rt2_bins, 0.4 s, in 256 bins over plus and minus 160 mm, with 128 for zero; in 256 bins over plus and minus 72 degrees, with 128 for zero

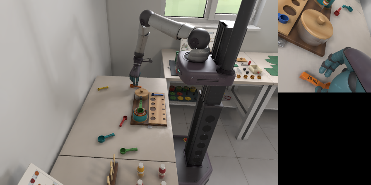R 404 -258 43, 0 0 -100, 24 97 0, 26, tips 15 26 124, 23 67 125, 6 67 125, -10 40 66, -22 39 60. Base. Camera 348 966 845, 2 -81 -59, -100 -4 2

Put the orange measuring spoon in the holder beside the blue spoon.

0 128 128 116 128 128 128 204 128 131 127 128 127 127 128 126 127 128 128 127 129 129 127 128 128 128
